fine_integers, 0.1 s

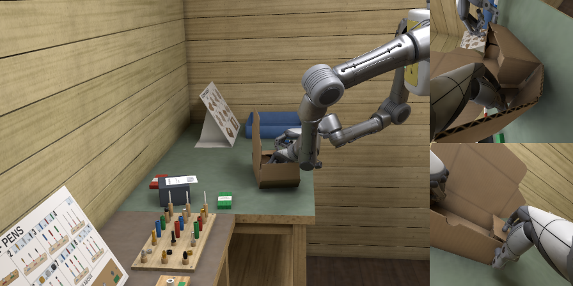R 580 -187 66, 49 9 -87, 87 2 49, 28, tips 15 20 122, 17 80 123, 7 47 80, -11 44 72. L 626 46 40, 63 15 -76, -29 95 -5, 0, tips 19 -45 121, 19 -59 123, 7 -48 68, -11 -47 60. Base. Camera 500 1900 720, 17 -95 -27, -99 -16 -5
57961,-18667,6577,19147,20044,5971,2774,1463,1992,12239,1664,8034,12312,686,4737,8029,-1088,4369,7173,62566,4608,3963,-3849,24086,719,0,1881,-4501,12142,1939,-5851,12328,709,-4846,6774,-1071,-4714,6012,0,0,0

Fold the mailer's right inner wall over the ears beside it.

58156,-18624,5970,19160,20053,5963,2784,1442,2042,12245,1639,8097,12353,687,4744,8029,-1088,4368,7182,62652,4673,3646,-3857,24112,747,40,1785,-6414,11331,2431,-3628,10815,706,-4801,6823,-1068,-4640,6044,-1,4,3
